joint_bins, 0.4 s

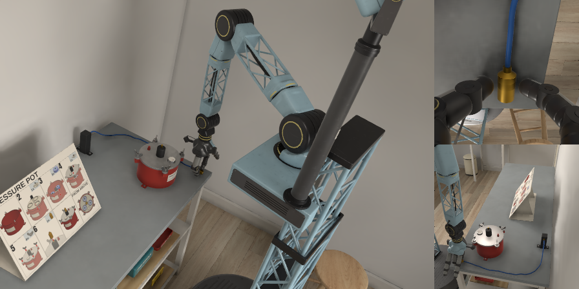R joints 16 66 -2 117 -11 2 74, 510 -155 24, -9 -2 -100, 19 -98 0, 29, tips 0 -28 175, 30 122 159, 0 25 178, -30 124 157. Torso joints 756. Camera -314 1270 1355, 39 -72 -58, -77 -60 23

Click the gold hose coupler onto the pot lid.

128 128 128 128 128 128 128 27 128 131 128 128 128 128 128 124 128 128 128 128 128
